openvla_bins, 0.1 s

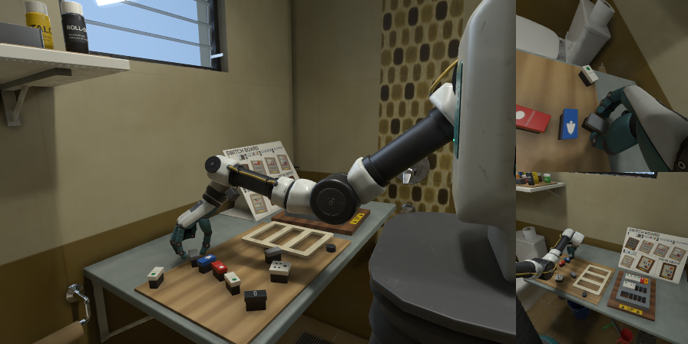R -171 212 811, 0 99 16, -93 6 -35, 35, tips 15 23 124, 23 73 125, 6 73 124, -10 40 65, -21 39 59. Base. Camera 393, -4 -98 -18

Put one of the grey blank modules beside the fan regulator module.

128 128 128 128 128 128 116 128 128 128 128 128 128 128 128 128 128 128 128 128 128 128 128 128 128
